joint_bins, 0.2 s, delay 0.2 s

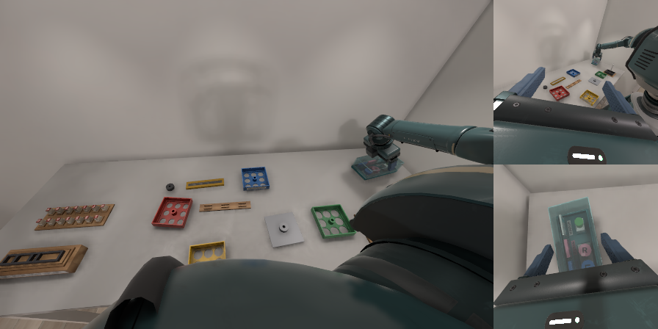R joints 37 86 -61 74 -124 68 100, 329 -737 64, -8 -56 -82, -99 15 0, 91. L joints -9 42 47 115 -46 90 -53, 318 331 331, 32 -95 -7, -95 -32 -7, 110. Torso joints 383. Base. Head -25 45. Camera 103 -35 534, 64 -30 -71, -42 -91 0

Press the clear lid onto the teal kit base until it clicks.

135 148 126 161 135 141 138 210 128 128 128 128 128 128 128 255 128 128 128 128 128 128
